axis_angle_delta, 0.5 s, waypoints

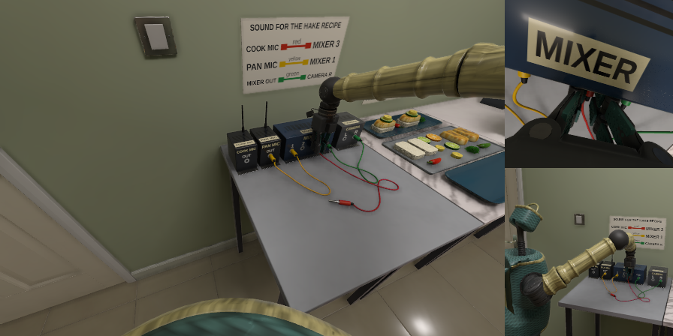R 838 -9 61, -2 -1 -100, 65 -76 0, 14. Camera 128 26 505, 72 26 -65, 34 -94 0

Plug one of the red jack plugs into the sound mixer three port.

position: 0.1 0.3 0.0; rotation: 0.45 -0.88 0.19 0.7; gripper: 0.0
